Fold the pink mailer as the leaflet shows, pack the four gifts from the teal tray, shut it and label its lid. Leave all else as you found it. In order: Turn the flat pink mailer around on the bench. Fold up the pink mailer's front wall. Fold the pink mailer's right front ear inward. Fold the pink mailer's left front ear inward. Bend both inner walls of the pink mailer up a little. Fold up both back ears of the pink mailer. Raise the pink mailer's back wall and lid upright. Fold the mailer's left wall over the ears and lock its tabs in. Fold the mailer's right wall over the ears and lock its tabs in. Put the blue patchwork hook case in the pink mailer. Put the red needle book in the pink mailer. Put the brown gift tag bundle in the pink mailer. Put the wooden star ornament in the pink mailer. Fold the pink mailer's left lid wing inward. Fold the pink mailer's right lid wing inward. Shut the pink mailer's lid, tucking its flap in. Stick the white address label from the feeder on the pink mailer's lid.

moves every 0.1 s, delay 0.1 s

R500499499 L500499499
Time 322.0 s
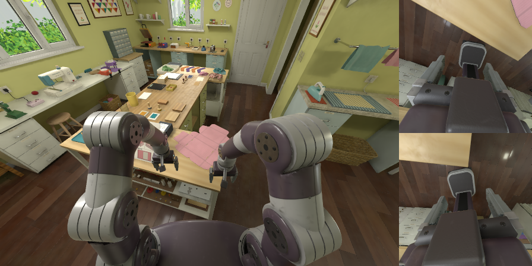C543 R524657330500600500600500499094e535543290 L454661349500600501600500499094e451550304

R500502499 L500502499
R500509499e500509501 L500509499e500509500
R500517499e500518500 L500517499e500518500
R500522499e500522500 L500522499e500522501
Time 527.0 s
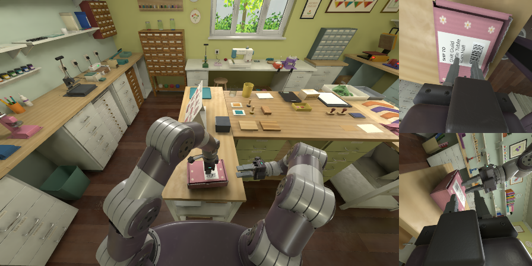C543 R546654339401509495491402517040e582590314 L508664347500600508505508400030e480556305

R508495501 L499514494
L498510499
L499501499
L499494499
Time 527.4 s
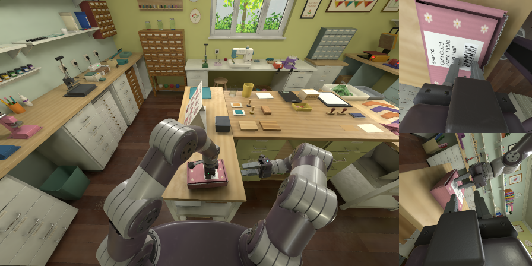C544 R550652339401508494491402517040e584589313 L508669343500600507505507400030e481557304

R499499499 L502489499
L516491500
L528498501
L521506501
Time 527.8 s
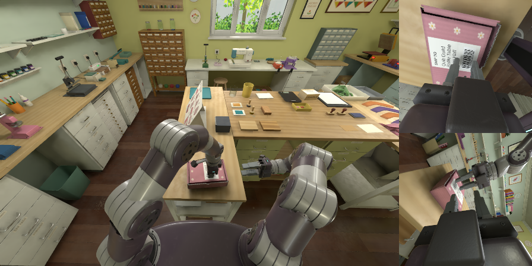C543 R550651339401508494491402517040e585589313 L514666344500600507505507400030e482557303

L507510500
L499507499
L498500499
L498494499
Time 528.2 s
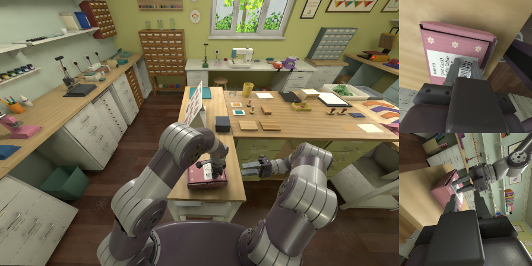C544 R550652339401508494491402517040e584589313 L517669344500600507505507400030e486560304

L499489501
L498491513
L497496526
L497499531
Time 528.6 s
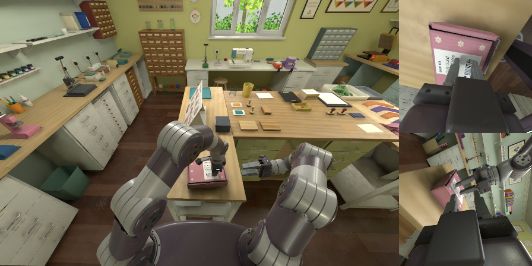C543 R550652340401508494491402517040e584589313 L517666349500600507505507400030e485559305

L497501529
L498506517
L499510505
hold
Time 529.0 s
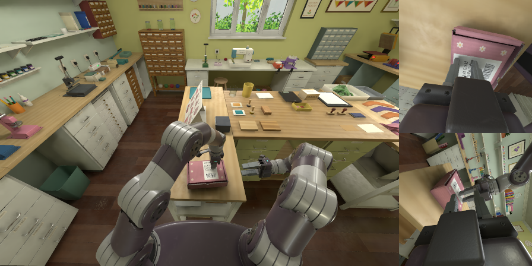C544 R550652339401508494491402517040e584589312 L517668358500600506505506400030e485565311

hold
L499496499
L497488498
L488473496
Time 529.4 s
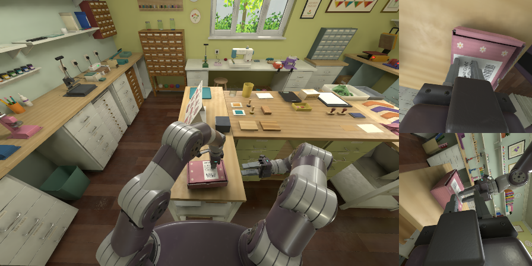C544 R550652339401508494491402517040e584589313 L516667358500600507505507400030e485565312

L475462493
L462469487
L453480483500500500530
L449486481
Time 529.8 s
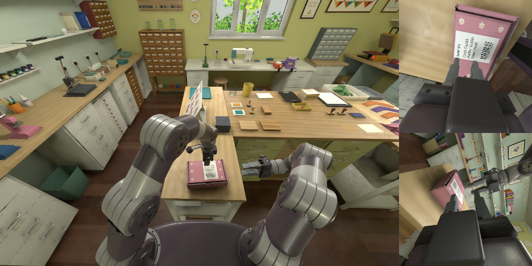C543 R550652339401508494491402517040e584589313 L504654355500600508505508400031e476555306

L449488481499500501500
L449488481
L449489480
L451489481
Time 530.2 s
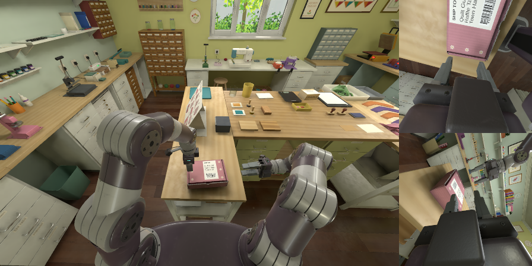C544 R550652339401508494491402517040e584589313 L482649347500600508505508400060e463545297

L455490483
L464492486
L475495489
L487497494
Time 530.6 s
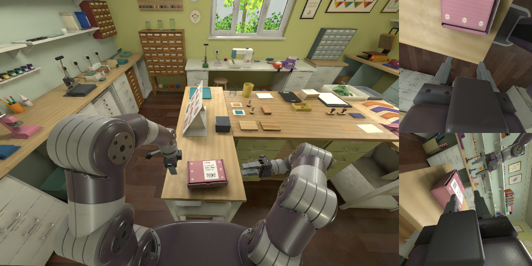C543 R551652339401508494491402517040e585589313 L465645342500600508505508400060e454541288

hold
hold
L499500498
hold
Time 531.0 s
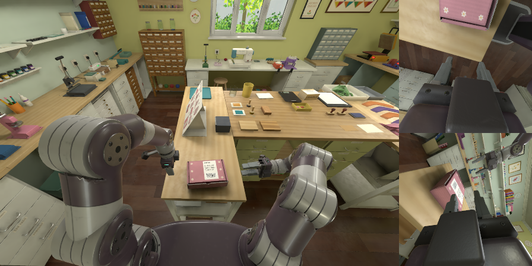C543 R551652339401508494491402517040e585589313 L463645341499600507505507400060e453540287

hold
R498499499
hold
hold
hold
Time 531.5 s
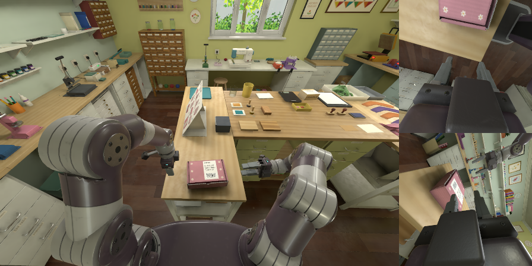C543 R550652339401508494491402517040e584589313 L463645341499600507505507400060e453540287

hold
hold
hold
hold
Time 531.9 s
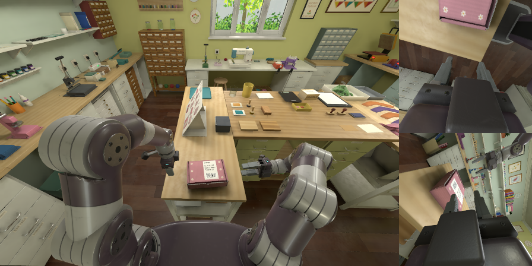C543 R550652339401508494491402517040e584589313 L463645341499600507505507400060e453540287

hold
hold
hold
hold
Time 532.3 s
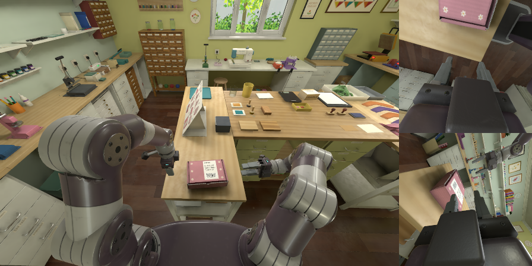C543 R550652339401508494491402517040e584589313 L463645341499600507505507400060e453540287

done
